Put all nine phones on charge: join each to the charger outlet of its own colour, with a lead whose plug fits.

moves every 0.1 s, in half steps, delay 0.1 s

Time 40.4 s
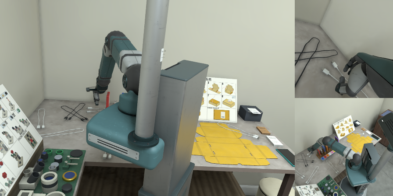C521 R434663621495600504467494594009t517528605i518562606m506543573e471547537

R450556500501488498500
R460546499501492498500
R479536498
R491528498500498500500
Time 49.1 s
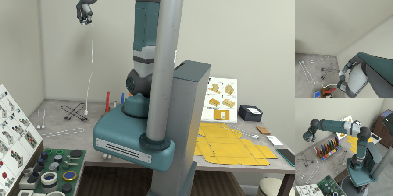C521 R433533545511599503429506570002t517534607i519557609m506545563e504481456

B470499558
B469499562
B470499562
B472499558
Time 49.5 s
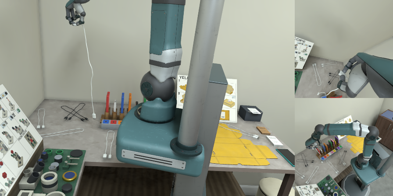C521 R430533522510599505416506554002t517534607i519557609m506545563e516481450

B476500550
B482500538
B488500527
R496502501 B494500515
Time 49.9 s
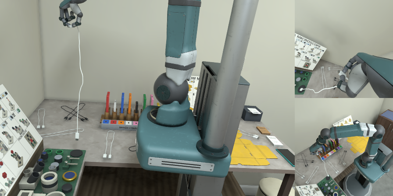C521 R430533505509599506409505542002t517534607i519557609m506545563e527481446

B495501506
B487500504
B473500506
R510496499 B461500504
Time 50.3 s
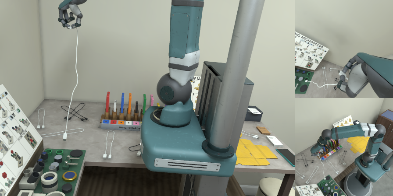C521 R432533502509599507408506539002t517534607i519557609m506545563e531481445

B451501503
B444501506
B440500509
B438500511
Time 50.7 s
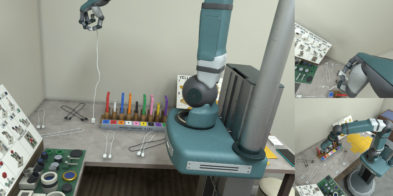C521 R454533501509599507408506538002t517534607i519557609m506545563e551481445

B438500509
B442500508
B450500508
B459500507
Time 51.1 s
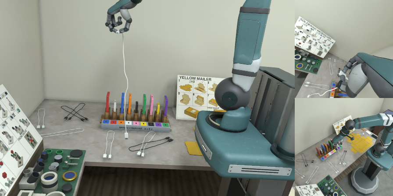C521 R480533498508599507407505535002t517534607i519557609m506545563e578481445

B469500506
B481501503
hold
hold
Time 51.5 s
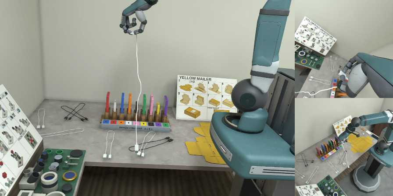C521 R491533497508599507406505534002t517534607i519557609m506545563e592481446

hold
hold
hold
hold
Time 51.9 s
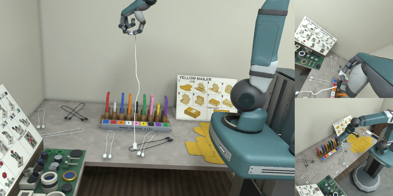C521 R490533497509599507406506534002t517534607i519557609m506545563e592481446

hold
B500500500
hold
hold
